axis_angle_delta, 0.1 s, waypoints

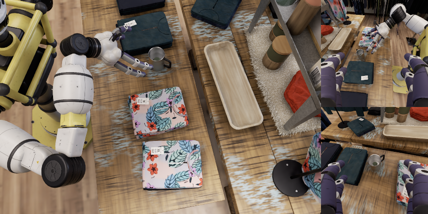R 624 154 180, 52 50 -69, 64 -77 -8, 202, tips 29 -117 235, 29 117 235, -29 116 235, -29 -117 235. L 410 427 405, 38 -69 -62, -87 -49 1, 202, tips 29 117 235, 29 -117 234, -29 -117 234, -29 117 234. Camera 922 -528 1287, -10 35 -93, 98 21 -2

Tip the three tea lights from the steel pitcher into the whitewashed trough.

right position: 2.3 3.3 -3.7; rotation: 0.30 -0.87 -0.38 1.1; thumb: 0.0 0.0 0.0; index: 0.0 0.0 0.0; middle: 0.0 0.0 0.0; ring: 0.0 0.0 0.0
left position: 0.0 0.0 0.0; rotation: -0.91 -0.42 0.00 0.4
